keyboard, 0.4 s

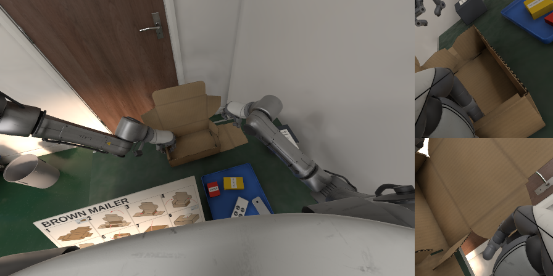R 104 595 471, -2 98 19, -76 -14 64, 18, tips 16 26 122, 18 73 124, 6 47 81, -11 44 71. L -177 685 367, -2 100 0, -94 -2 -33, 3, tips 15 -30 134, 19 -51 132, 7 -49 63, -11 -46 60. Base. Head -9 57. Camera 728, 0 84 54, 100 0 0

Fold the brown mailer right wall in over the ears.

R> a7 f7 w12 i2 q12 l3 x7 thumb 1 4 0 index 0 -2 0 L> x3
